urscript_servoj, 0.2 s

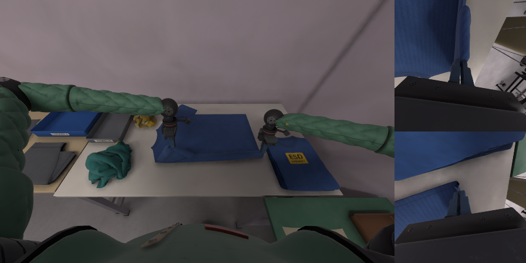R joints 66 68 -90 116 -94 86 -42, 559 -382 71, -31 1 -95, -95 -1 31, 4. L joints 88 45 -108 123 95 -78 -14, 545 128 146, -30 0 -95, -95 0 30, 5. Torso joints 767. Base. Head 0 49. Camera 141 -2 723, 65 0 -76, 0 -100 0
servoj([1.1487, 1.1860, -1.5660, 2.0287, -1.6477, 1.4973, -0.7308]) # right
rq_move(246) # right
servoj([1.5276, 0.7770, -1.8788, 2.1380, 1.6617, -1.3630, -0.2459]) # left
rq_move(244) # left
set_torso([0.767])
set_base([0.000, 0.000, 0.0000])
set_head([0.0012, 0.8487])

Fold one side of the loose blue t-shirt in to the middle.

servoj([1.1603, 1.1482, -1.5612, 1.9702, -1.6017, 1.5498, -0.7510]) # right
rq_move(255) # right
servoj([1.5207, 0.7528, -1.8558, 2.0363, 1.7386, -1.4036, -0.3310]) # left
rq_move(240) # left
set_base([0.000, 0.000, -0.0003])
